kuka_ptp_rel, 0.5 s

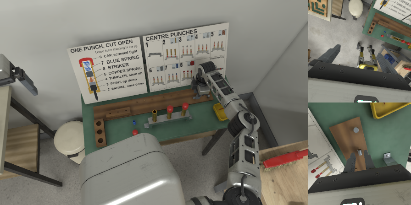R joints 65 38 -64 45 72 -82 -77, 562 -386 52, 0 3 -100, -99 17 0, 26. L joints 145 23 -129 50 -45 113 -161, 472 254 540, 0 0 -100, 0 -100 0, 110. Torso joints 467. Base. Camera 102 -10 1024, 44 -14 -89, -31 -95 0

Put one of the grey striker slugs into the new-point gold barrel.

R: PTP_REL {A1 -1.31, A2 -1.63, A3 0.17, A4 -2.99, A5 -0.64, A6 2.17, A7 1.86}
L: PTP_REL {A1 0.03, A2 0.02, A3 0.00, A4 0.05, A5 0.00, A6 0.00, A7 0.02}
